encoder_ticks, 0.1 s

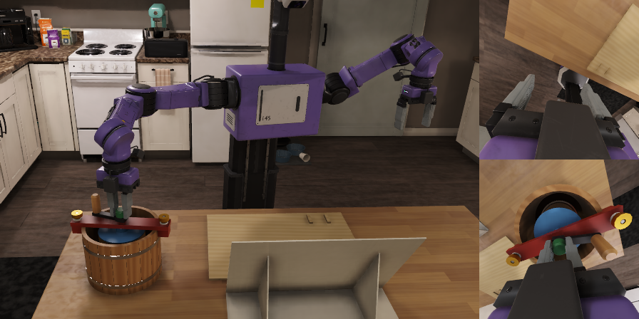R joints 105 73 74 59 60 111 164, 498 -588 1070, 1 0 -100, -57 -82 0, 27. L joints 152 48 45 98 -17 -114 72, 476 325 1217, 0 0 -100, 0 -100 0, 94. Torso joints 811. Base. Camera 1561 -667 1695, -85 32 -41, 34 94 3
3245,2877,2889,2721,2731,3312,3915,27,3772,2599,2555,3160,1851,749,2864,94,811,0,0,2048

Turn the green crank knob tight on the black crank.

3238,2878,2891,2720,2740,3306,3925,21,3769,2597,2556,3156,1852,750,2863,94,810,0,0,2048
